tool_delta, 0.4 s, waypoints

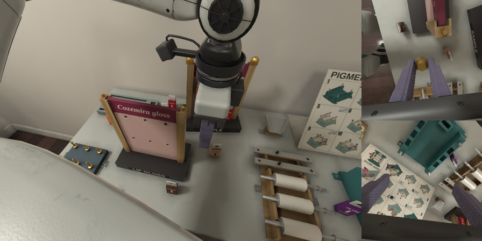R 630 228 85, -4 94 34, -95 7 -29, 128. L 57 310 218, 1 100 0, 23 0 97, 25. Base. Head 28 49. Camera 557, 0 75 66, 100 0 0

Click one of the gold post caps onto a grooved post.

R500500500 L549531428500501500475 B500500500
